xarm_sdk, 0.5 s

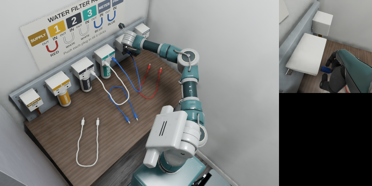R 672 -412 959, 38 19 -91, -14 -96 -26, 12, tips 15 28 106, 17 65 108, 6 44 68, -10 42 60, -22 41 54. Base. Camera 29 258 1916, 34 -45 -83, -71 -70 9
arm.set_servo_cartesian([672.1, -411.6, 959.3, -164.2, -19.8, -13.8])
arm.set_gripper_position(105)
arm.move_thumb(15.3, 27.8, 106.1)
arm.move_index(17.4, 65.4, 107.9)
arm.move_middle(6.5, 43.9, 67.9)
arm.move_ring(-9.8, 41.5, 59.6)
arm.move_little(-22.1, 40.6, 53.8)
base.move(0.0, 0.0, 0.0)

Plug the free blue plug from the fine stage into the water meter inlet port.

arm.set_servo_cartesian([666.8, -413.5, 955.6, -163.9, -22.4, -5.6])
arm.set_gripper_position(85)
arm.move_thumb(16.9, 28.9, 105.9)
arm.move_index(17.4, 64.2, 108.1)
arm.move_middle(6.5, 43.9, 73.9)
arm.move_ring(-9.8, 40.6, 64.0)
arm.move_little(-21.1, 38.6, 57.8)
